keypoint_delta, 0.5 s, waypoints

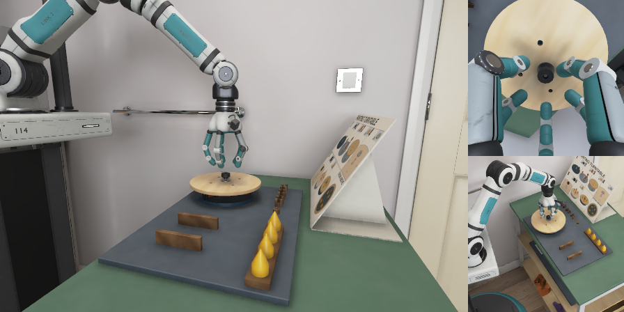R -25 163 755, 0 100 0, -80 0 61, 61, tips 0 -46 147, 33 -11 147, 21 29 147, -20 28 147, -34 -11 147. Base. Camera 288, 0 19 98, 100 0 0

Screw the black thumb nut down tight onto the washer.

R500505499493500536507500466t500517500i493502500m495493500r504494500l508503500 B500500500
